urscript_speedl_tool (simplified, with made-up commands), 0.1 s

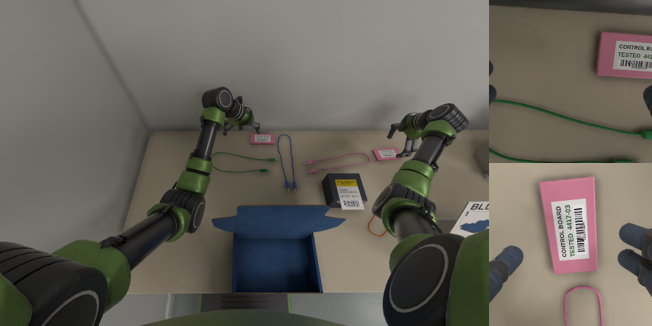R 615 706 522, 7 100 1, 13 0 -99, 77, tips 0 -48 145, 12 46 147, -12 47 147. L -11 680 575, 1 96 27, 100 0 -3, 122, tips 0 70 146, 12 -69 147, -12 -69 147. Base. Head 0 58. Camera 1576, 0 85 53, 100 0 0

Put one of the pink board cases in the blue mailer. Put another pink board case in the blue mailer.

right: speedl(in_tool([0.000, 0.000, 0.000, 0.00, 0.00, 0.00]), a=5)
right: rq_move(97)
right: set_thumb([0.000, 0.000, 0.000])
right: set_index([0.000, 0.000, 0.000])
right: set_middle([0.000, 0.000, 0.000])
left: speedl(in_tool([0.044, 0.231, 0.085, 0.10, -0.09, -0.02]), a=5)
left: rq_move(0)
left: set_thumb([0.000, 0.027, 0.000])
left: set_index([0.000, -0.016, 0.000])
left: set_middle([0.000, -0.027, -0.001])
set_base([0.000, 0.000, 0.00])
set_head([0.00, 0.00])
